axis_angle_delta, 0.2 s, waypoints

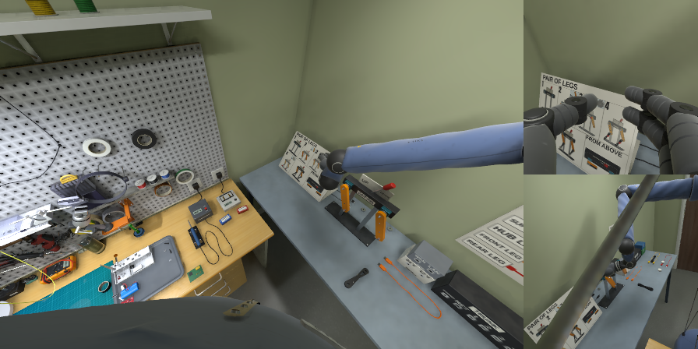R 892 -111 362, 94 -11 -31, -16 -98 -12, 34, tips 0 -29 176, 15 28 178, -15 28 178. Base. Camera 135 22 958, 65 22 -73, 32 -95 0

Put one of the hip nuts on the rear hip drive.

position: -0.3 -1.8 0.4; rotation: 0.87 0.45 -0.19 10.4; thumb: 0.0 0.0 0.0; index: 0.0 0.0 0.0; middle: 0.0 0.0 0.0
